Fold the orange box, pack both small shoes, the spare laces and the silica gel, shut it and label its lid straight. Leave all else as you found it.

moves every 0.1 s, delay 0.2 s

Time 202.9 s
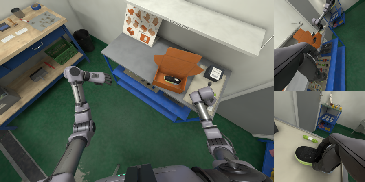C569 R645689311514594531584505447041t515518624i523572625m505576625r487574622l467570609e607639228 L441657328517598515402517496052t515487625i524420626m505420626r486420622l465420609e428637250 E492569

R500489499t500510499i499494499m500498500
R498479500500498500500t501511498i499493499m500497499l500499500
R495468502500494500500t501513498i499492499
R489462510499486499500t501514498i499491499m500496500l500498500
R481461522498475499500t501515497r500498500
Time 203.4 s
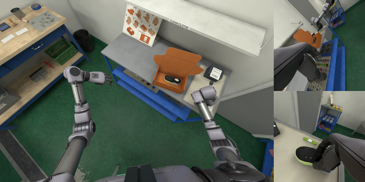C569 R644682311513594532586505449038t515520624i523571625m505575625r487574621l467569609e609637227 L441657328517598515402517496052t515487625i524420626m505420626r486420622l465420609e428637250 E492569

R472463530498466500500t501516497i499490498m500495499
R467472530497463501500t502518496i499488497m500494498r500498500
R463483526497461502500t502519496i499488497r500497500
R457491524498460503500
R456497521498461503500
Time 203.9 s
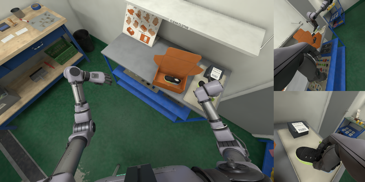C569 R629664323496595530600504502036t515520624i523570625m505573625r487573621l468568610e615633227 L441657328517598515402517496052t515487625i524420626m505420626r486420622l465420609e428637250 E492569

R454498521498461504500
R453499521498462504500
R452500522499462504500
R450503521500463504500
R447506519503465504500
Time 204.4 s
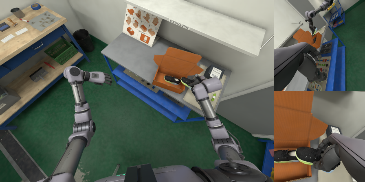C569 R604662334473595513572511569036t515521624i523570625m505573625r487572622l468568610e611635231 L441657328516598515402517496052t515487625i524420626m505420626r486420622l465420609e428637250 E492569

R451518516504472504500
R464535511503481503500
R479545506502490502500
R491546502
R498540500
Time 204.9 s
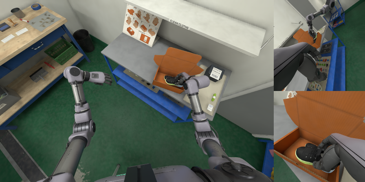C569 R580673342465594501528510596035t515521624i523570625m505573625r487572622l468568610e595644238 L441657328516598515402517496052t515487625i524420626m505420626r486420622l465420609e429637250 E492569

R500529500500500501500
R501518500
R500508499
hold
hold
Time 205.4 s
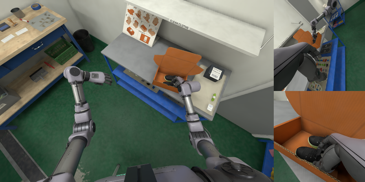C569 R579689343464593501526509596035t515521624i522570625m505573625r487572622l468568610e588647237 L441657328517597515402517496052t515487625i524420626m505420626r486420622l465420609e428637250 E492569

R500501500
Rt502518496m500496499r500497500l500498500
Rt501508499i500495499m500498500r500499500l500499500
R500499501t500499500i500501500m500501500r500501500l500501500
R501499502
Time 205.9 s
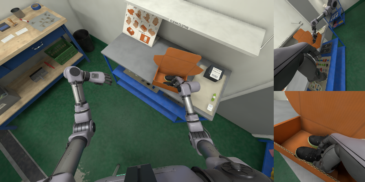C569 R578689343464593501526509596035t515521624i522570625m505573625r487572622l468567610e588647237 L441657328517598515402517496052t515487625i524420626m505420626r486420622l465420609e428637250 E492569

R501499503i500501500r500501500l500502500
R501494502t500500499i500501500m500501500r500501500l500502500
R500486501t500499500i500501500m500502500r500502500l499502500
R501474501t500497500i500504500m500504500r500504500l499504500
R501464500i501506500m500503500l499506500
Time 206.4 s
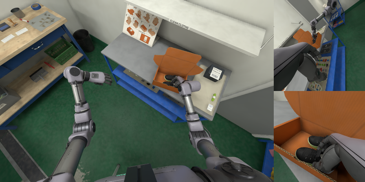C569 R579686343464593501526509596040t515519624i523572626m505575625r487574622l467570610e589647237 L441657328517598515402517496052t515487625i524420626m505420626r486420622l465420609e428637250 E492569

R511458496500508498500t500499500m500501500l498507500
R527459490500520496500i500502500
R542469483500531494500
R554483479500540493500
R559494478499543493500
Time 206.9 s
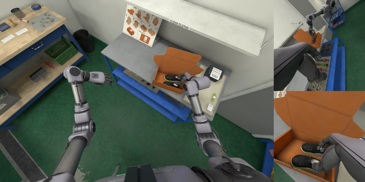C569 R587667341469595508546507588046t515516624i523577626m505577625r487577622l466577610e596644236 L441657328517597515402517496052t515487625i524420626m505420626r486420622l465420609e428637250 E492569

R563498477499545492500
R566502478497543493500
R566507480494538496500
R567510481493536498500
R566512481493535498500
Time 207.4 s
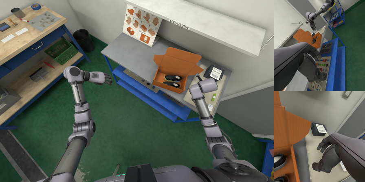C569 R621665329493598521596501529046t515516624i523577626m505577625r487577622l466578610e606639231 L441657328517598515402517496052t515487625i524420626m505420626r486420622l465420609e428637250 E492569

R568513480492536498500
R566512481492535499500
R560514483493532499500
R551518485494526498500
R533523489496518499500
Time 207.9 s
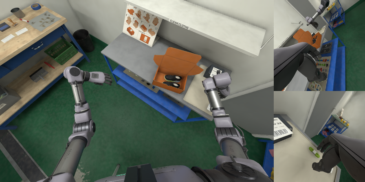C569 R658671319505600508593498464046t515516624i523577626m505577625r487577622l466578610e614630242 L441657328517597515402517496052t515487625i524420626m505420626r486420622l465420609e428637250 E492569

R514527494498508499500
R503521498499502499500
R499511499
hold
hold
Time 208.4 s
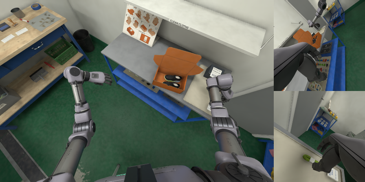C569 R670682315507600502583495445046t515516624i523577626m505577625r487577622l466578610e610628254 L441657328516598515402517496052t515487625i524420626m505420626r486420622l465420609e429637250 E492569

R500502500
R500512500
R500522500
R499526500
R499522500
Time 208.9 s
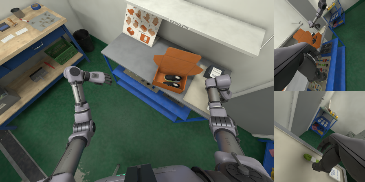C569 R670686315507600502583495445046t515516624i523577626m505577625r487577622l466578610e608628255 L441657328517597515402517496052t515487625i524420626m505420626r486420622l465420609e428637250 E492569

R500512500
R501504500
hold
hold
Rt500502500i500498500m500499500r500498500l500499500
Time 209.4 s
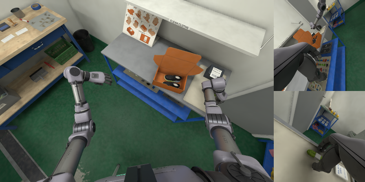C569 R670693315507600502583495445046t515516624i523577626m505577625r487577622l466578610e604629259 L441657328517598515402517496052t515487625i524420626m505420626r486420622l465420609e428637250 E492569

Rt500505500i499495500m500496500r500495500l501496500
Ri499494500m500496500r500495500
Rt500504500i499494500m500496500r500494500l501496500
Rt500504500i499494500m500496500r501494500l501496500
Ri499494500m500496500r501494500l501496500
Rt500503500i499494499m500496500r501494500l501495500
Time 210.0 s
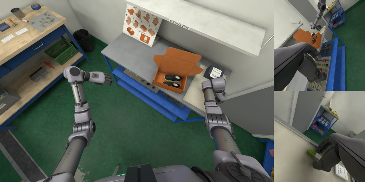C569 R670693315507600502583495445036t515521624i523571626m505573625r487572622l466574610e604629259 L441657328517598515402517496052t515487625i524420626m505420626r486420622l465420609e428637250 E492569

Rt500503500i499494499m500496500r501494500l501495500
Rt500504500i499495500m500496500r501494500l501495500
Rt500504500m500496500r501494500l501495500
Rt500504500i500496500m500496500r501494500l501494500
Rt499499500i500499500m500496500r500499499l501494500
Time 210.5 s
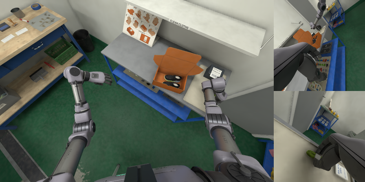C569 R670693315507600502583495445024t515526624i522562625m505567625r488562622l468566610e604629259 L441657328517598515402517496052t515487625i524420626m505420626r486420622l465420609e428637250 E492569

Rm500496500l501494500
Rm500496500l501494500
Rm500496500l501494500
Rm500495500l501495500
Rt500504500i500498500m500501500l500500499
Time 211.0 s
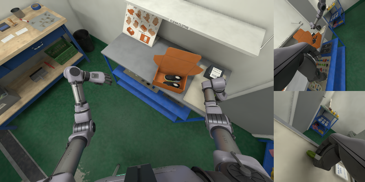C569 R670693315507600502583495445021t515525624i522561626m505561625r488560621l470558610e604629259 L441657328517598515402517496052t515487625i524420626m505420626r486420622l465420609e428637250 E492569

Rt501509499i500496499m500500499
Rt501513497i500494498m500499499
Rt501513497i499494498m500497499r500499500
Rt501513497i499492498m500495499
R500499500m500495498l500499501
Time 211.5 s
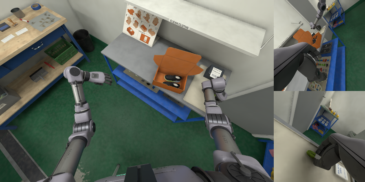C569 R670693315507600502583495445018t515527625i522560626m505560625r488560621l470555609e604629259 L441657328517598515402517496052t515487625i524420626m505420626r486420622l465420609e428637250 E492569

R500498500t501511497m500495498
R500492499r500499500
R499484499
R498473499500498500500
R493465500500495501500
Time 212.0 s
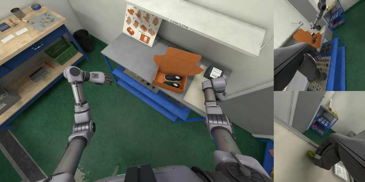C569 R670691315507600502583495445016t515528624i521559626m505559625r488559621l470555610e606629256 L441657328517598515402517496052t515487625i524420626m505420626r486420622l465420609e428637250 E492569

R477465504501485501500
R460470508502474502500
R446474510502465503500
R439475513502459503500
R437477515503456503500
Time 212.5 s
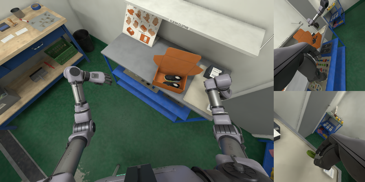C569 R660675317506600505593496465016t515528624i521559626m505559625r488559622l470555610e614630243 L441657328517597515402517496052t515487625i524420626m505420626r486420622l465420609e428637250 E492569

R435480516503454504500
R440487518505454504500
R446493520507454504500
R450497521508454504500r500498499
R451498522509454504500
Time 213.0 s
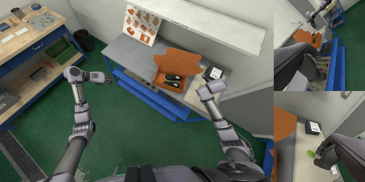C569 R626664325495599511590500544016t515528624i521559626m505559625r488559622l470555610e619630227 L441657328517598515402517496052t515487625i524420626m505420626r486420622l465420609e428637250 E492569

R451499523509454504500
R450498523509454504500
R449499525510454503500
R447501528512454503500
R442503531514455502500
